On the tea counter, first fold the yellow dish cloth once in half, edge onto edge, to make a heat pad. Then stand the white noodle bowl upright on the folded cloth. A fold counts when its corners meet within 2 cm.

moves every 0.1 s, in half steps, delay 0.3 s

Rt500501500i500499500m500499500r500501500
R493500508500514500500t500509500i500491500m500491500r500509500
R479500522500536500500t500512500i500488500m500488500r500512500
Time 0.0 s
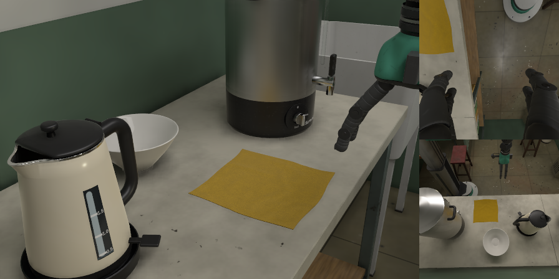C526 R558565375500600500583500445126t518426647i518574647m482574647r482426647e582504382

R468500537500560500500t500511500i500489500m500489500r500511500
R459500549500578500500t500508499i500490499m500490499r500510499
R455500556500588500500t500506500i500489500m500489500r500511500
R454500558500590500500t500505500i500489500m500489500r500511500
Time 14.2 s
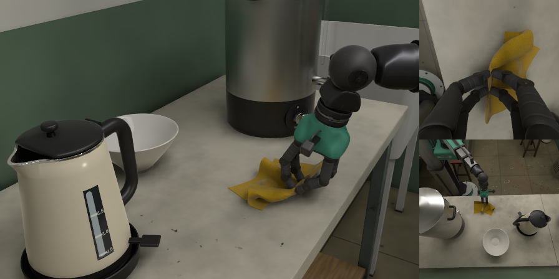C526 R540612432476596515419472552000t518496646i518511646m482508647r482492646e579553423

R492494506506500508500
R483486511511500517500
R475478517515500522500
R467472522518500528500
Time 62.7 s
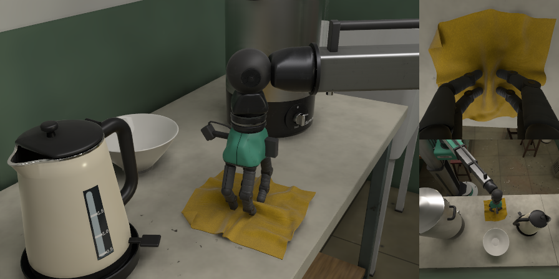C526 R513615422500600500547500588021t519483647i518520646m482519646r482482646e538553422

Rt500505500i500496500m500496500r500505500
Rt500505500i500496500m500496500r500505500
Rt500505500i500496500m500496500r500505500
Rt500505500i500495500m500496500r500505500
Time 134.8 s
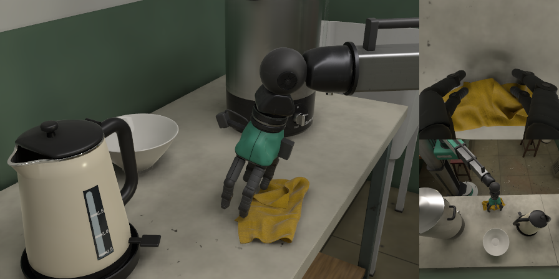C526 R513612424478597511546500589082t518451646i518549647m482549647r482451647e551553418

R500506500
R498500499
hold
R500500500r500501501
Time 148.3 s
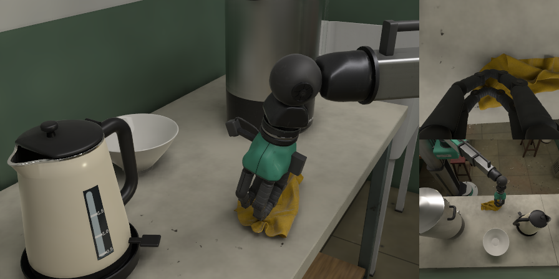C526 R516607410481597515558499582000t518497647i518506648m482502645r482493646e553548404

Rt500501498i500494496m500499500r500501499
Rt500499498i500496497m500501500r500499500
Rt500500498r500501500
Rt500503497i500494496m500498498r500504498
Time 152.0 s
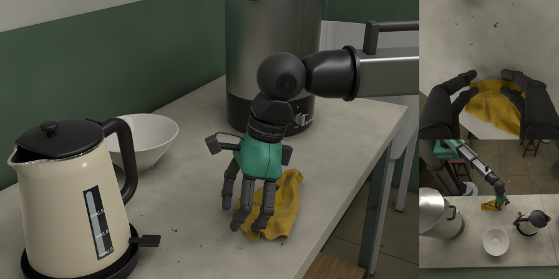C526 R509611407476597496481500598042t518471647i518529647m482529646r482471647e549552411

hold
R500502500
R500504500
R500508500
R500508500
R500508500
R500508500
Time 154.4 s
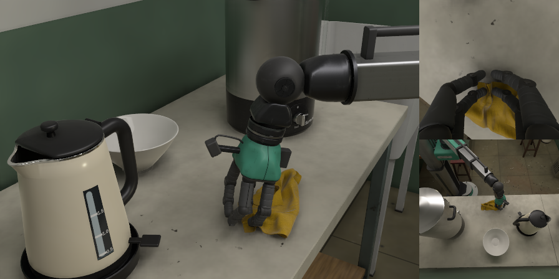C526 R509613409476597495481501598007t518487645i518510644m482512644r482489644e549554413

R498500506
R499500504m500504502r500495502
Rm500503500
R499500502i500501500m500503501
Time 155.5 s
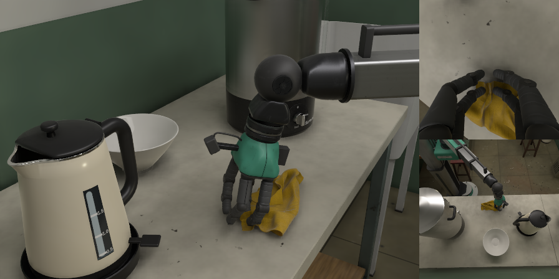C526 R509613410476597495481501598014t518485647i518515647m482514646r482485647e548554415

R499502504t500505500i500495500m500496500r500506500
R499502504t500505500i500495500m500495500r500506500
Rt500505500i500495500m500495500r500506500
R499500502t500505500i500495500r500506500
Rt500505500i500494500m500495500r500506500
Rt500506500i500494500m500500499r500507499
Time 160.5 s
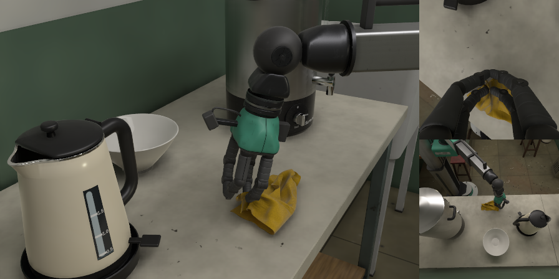C526 R510603411476597495483500599000t518497647i518506648m482508647r482493647e550543414

R534500487500516500500
R534500487500516500500
R534500487500516500500
R527500490502512501500
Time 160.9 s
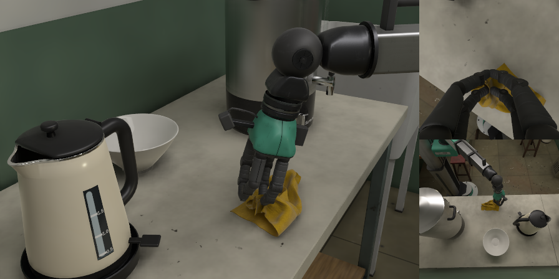C526 R517603408476597498494500600000t518497647i518506648m482508647r482493647e557543411

R519500494502508501500
R510500495500504500500
hold
hold
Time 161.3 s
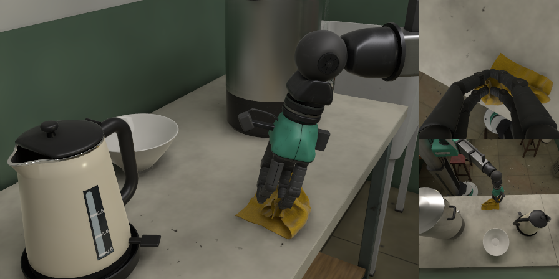C526 R523603406476597501505500600000t518497647i518506648m482508647r482493647e564543408

hold
hold
hold
hold
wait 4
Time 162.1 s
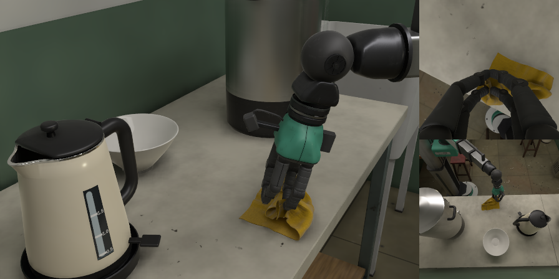C526 R524603406476597501506500600000t518497647i518506648m482508647r482493647e564543407

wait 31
R494500506500508500500
R487500512500516500500
R481500519500522500500
R477500522500528500500
R475500523500530500500
R475500523500528500500
R475500523500528500500
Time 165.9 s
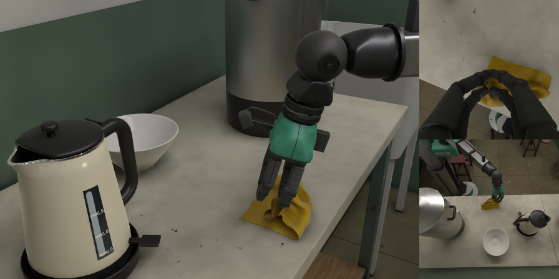C526 R521603409476597505519500598000t518497647i518506648m482508647r482493647e560543409

R477500524499528502500
R481500519499524502500
R487500512500516500500
R494500506500508500500
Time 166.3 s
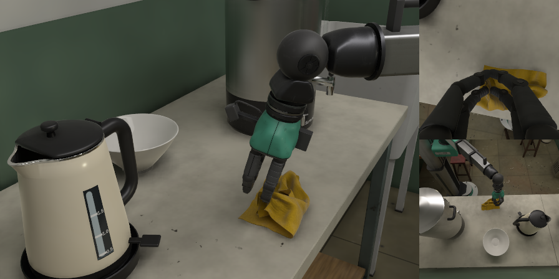C526 R516603414478597509540500592000t518497647i518506648m482508647r482493647e554543411

hold
R500500500
hold
hold
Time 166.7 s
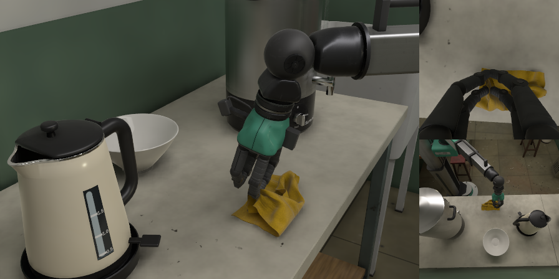C526 R513603417478597511549501587000t518497647i518506648m482508647r482493647e552543411

R500508500e500508500
R500522500e500522500
R500532500e500532500
R500532500e498532499
R500520500e498520499
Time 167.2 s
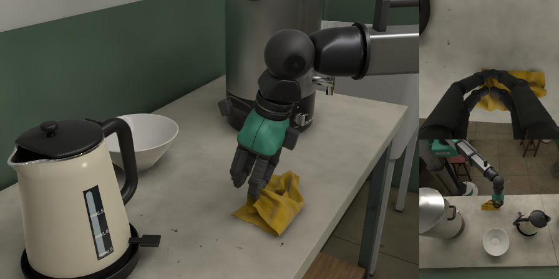C526 R513604417478597511549501587000t518497647i518506648m482508647r482493647e552545411

hold
hold
hold
hold
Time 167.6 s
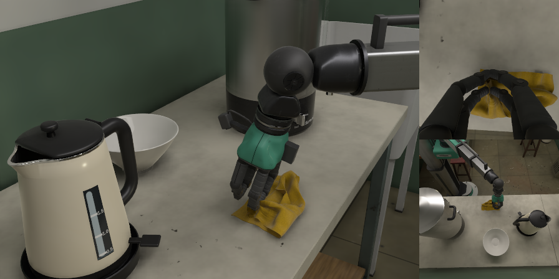C526 R513610417478597511549501587000t518497647i518506648m482508647r482493647e552550411

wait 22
R497500503500502500500
R491500507500504500500
R488500510500506500500
R485500512500508500500
R485500514500508500500
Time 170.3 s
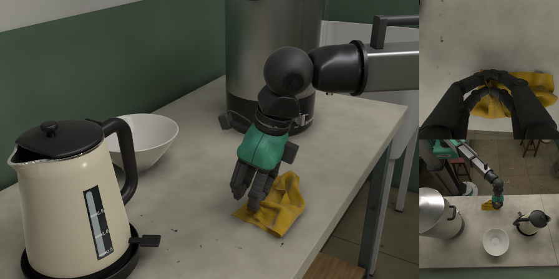C526 R513609417478597512550501587000t518497647i518506648m482508647r482493647e551550412

R485500514500508500500
R488500510500506500500
R491500507500504500500
R496500505
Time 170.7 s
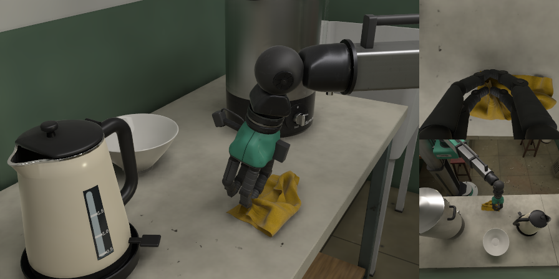C526 R509609420479597513554501584000t518497647i518506648m482508647r482493647e547550414

hold
hold
hold
hold
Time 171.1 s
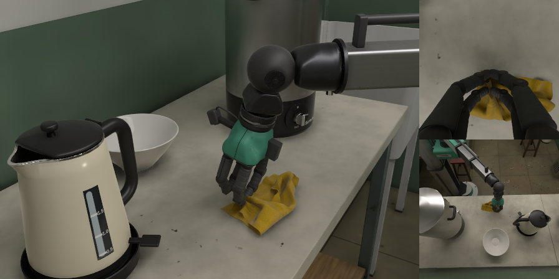C526 R508609421479597513557501582000t518497647i518506648m482508647r482493647e546550414

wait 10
R499500502500514500500
R499500502500526500500
R499500502500530500500
R502500501500528500500
R500500500500516500500
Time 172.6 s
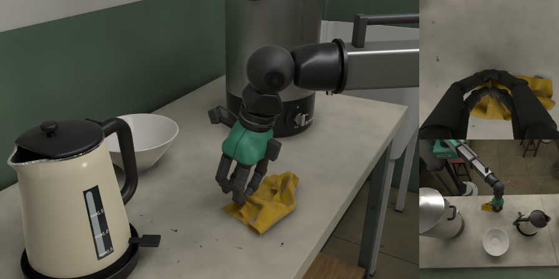C526 R508609421481597515564501577000t518497647i518506648m482508647r482493647e545550414

hold
R500500500
hold
hold
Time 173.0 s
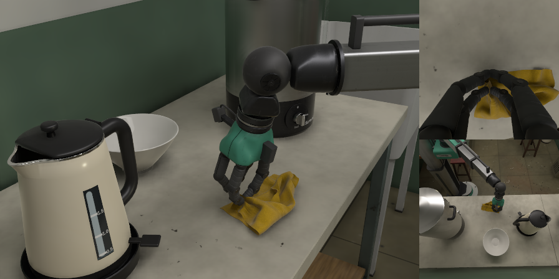C526 R508609422483597517573501568000t518497647i518506648m482508647r482493647e544550412

hold
R500502500
R500504500
R500506500
R500508500
R500508500
R500508500
R500510500
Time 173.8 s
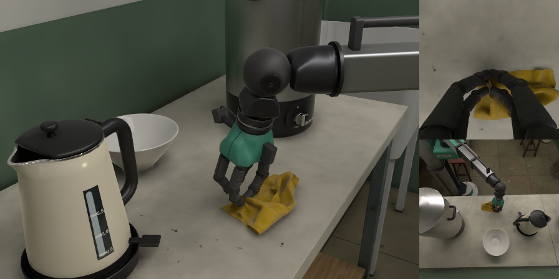C526 R508610422483597517573501568000t518497647i518506648m482508647r482493647e544551413

R500510500
R500508500
R500508500
R500500500e500500500
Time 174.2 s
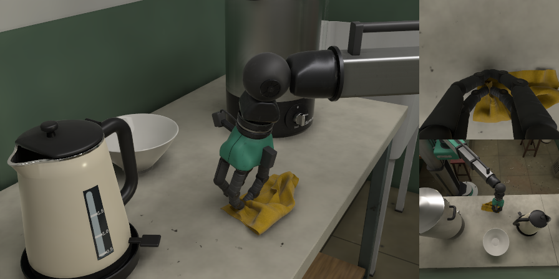C526 R508612422483597517573501568000t518497647i518506648m482508647r482493647e544553413

hold
hold
hold
hold
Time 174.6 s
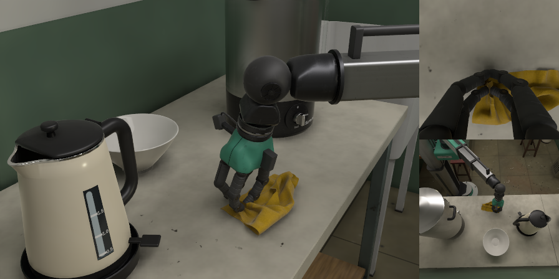C526 R508613422483597517573501568000t518497647i518506648m482508647r482493647e544553413

hold
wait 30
R497500503
R494500506
R490500509
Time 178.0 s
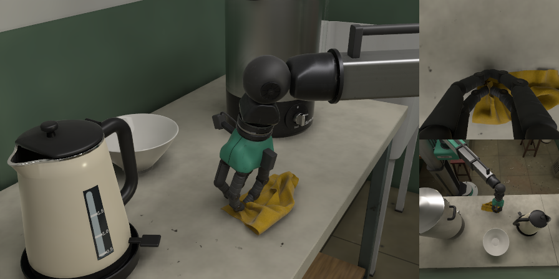C526 R508613422483597517573501568000t518497647i518506648m482508647r482493647e544553413

R490500511
R490500511
R490500511
R490500511
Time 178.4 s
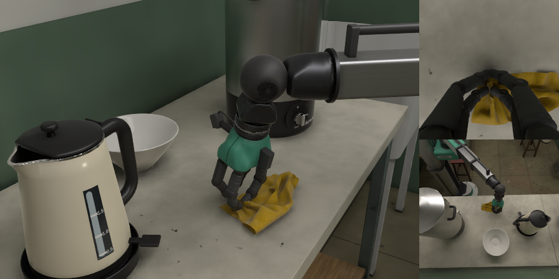C526 R507613423483597517573501568000t518497647i518506648m482508647r482493647e542553414

R490500509
hold
hold
hold
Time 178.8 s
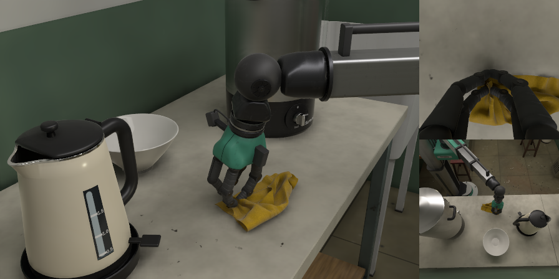C526 R505613425483597517573501568000t518497647i518506648m482508647r482493647e540553416

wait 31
R498496499509500505500
R501490496515502512500
R505482491521502518500
R506474489524502521500
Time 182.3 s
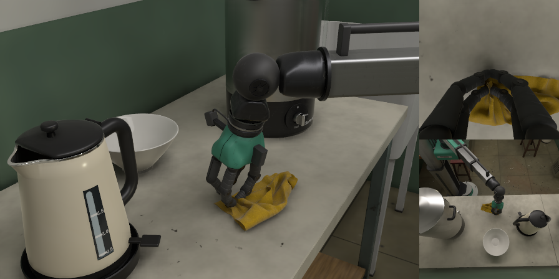C526 R504612425481596519573501568000t518497647i518506648m482508647r482493647e541553414

R508470484525504524500
R511466483525504524500
R513460481528504523500
R514458479526506522500
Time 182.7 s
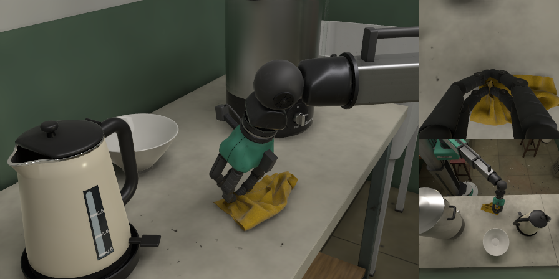C526 R505607423468588535575501566000t518497647i518506648m482508647r482493647e550553404

R517458476524506521500
R520456475525506520500
R521458471524506517500
R522462469520506516500
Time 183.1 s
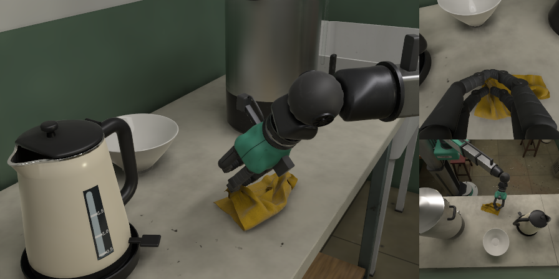C526 R508598419456573553577501563000t518497647i518506648m482508647r482493647e560553392

R522464468519506513500
R522468468517506512500
R520476473512504508500
R516484480507502505500
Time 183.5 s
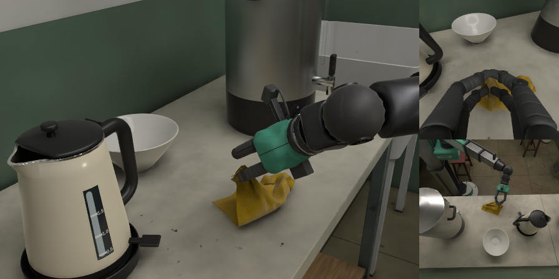C526 R513589413451558565580500560000t518497647i518506648m482508647r482493647e567553380

R508490490
hold
R500500500500500500500
hold
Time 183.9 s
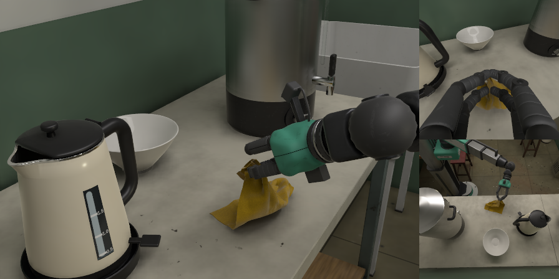C526 R516585409450551569581500558000t518497647i518506648m482508647r482493647e571553374

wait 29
R490506505498500499500
R481512510495498496500
R476518515492496493500
R472522518490496492500
R470528519486496491500
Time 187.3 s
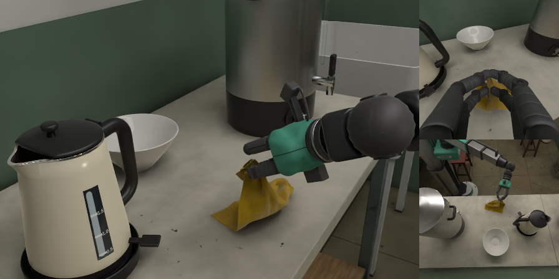C526 R514586410450554568581500559000t518497647i518506648m482508647r482493647e569553375

R473532516485494488500
R476534515483494488500
R478534513481496487500
R483528511485498488500
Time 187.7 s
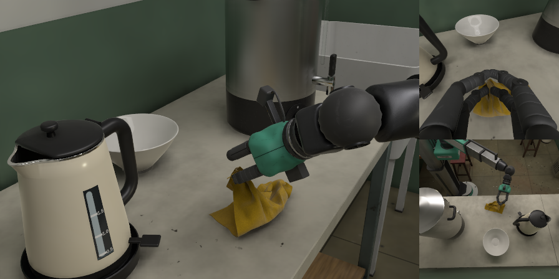C526 R508592413452563561579500562000t518497647i518506648m482508647r482493647e562553382

R488520509488498492500
hold
R499504502
hold
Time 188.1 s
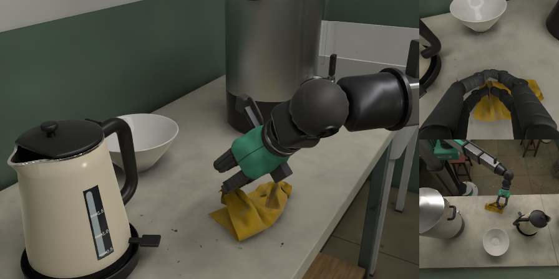C526 R504598415456574552577501564000t518497647i518506648m482508647r482493647e556553389

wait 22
R497506503497500497500
R491514507494502494500
R487520512489504490500
R487522512485504488500
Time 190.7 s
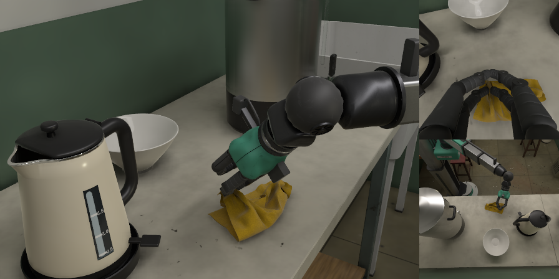C526 R504599416457574551577501564000t518497647i518506648m482508647r482493647e555553390

R487524512483504488500
R486526514482504485500
R489526513480504484500
R492526512478504484500
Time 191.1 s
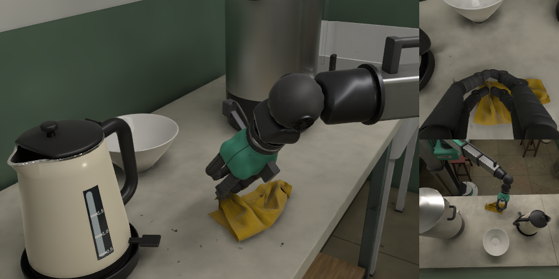C526 R502603418464582545579501562000t518497647i518506648m482508647r482493647e548553395

R492522512478504486500
R492520510479502486500
R495514507483502488500
R497510503488500492500
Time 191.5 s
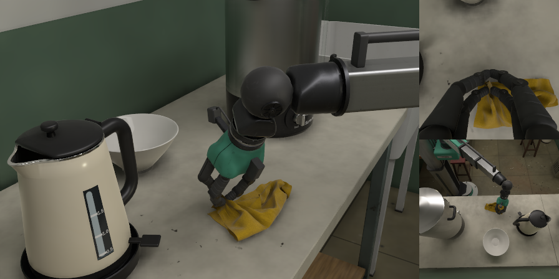C526 R500609420476591533581500559000t518497647i518506648m482508647r482493647e539553404

R499506502493500495500
hold
hold
hold
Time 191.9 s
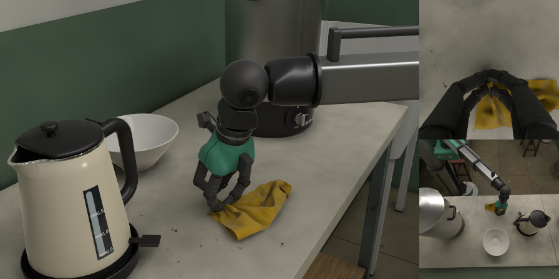C526 R499612421483596522581501558000t518497647i518506648m482508647r482493647e534553410

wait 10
R498502499499500497500
hold
R499502502497500497500
hold
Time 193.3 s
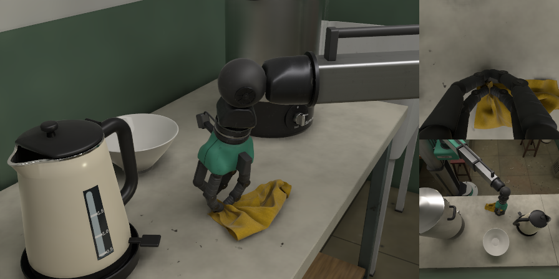C526 R499612421484596521581500558000t518497647i518506648m482508647r482493647e534553410

R500502500
hold
hold
Rt500525484i500463474m500463476r500538475
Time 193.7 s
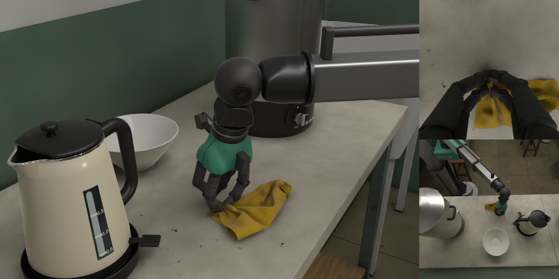C526 R499613421486597520581500558000t518497647i518506648m482508647r482493647e533553411

R501502503t500513491i500476484m500476486r500524485
R503502503t500491498i500503496m500501497r500498496
R505502504t500480500i500520499m500518500r500481499
R505500504i500522501m500521501r500479500
R505498504498500499500t500484501m500523501r500478501
R505500504m500514500r500488500
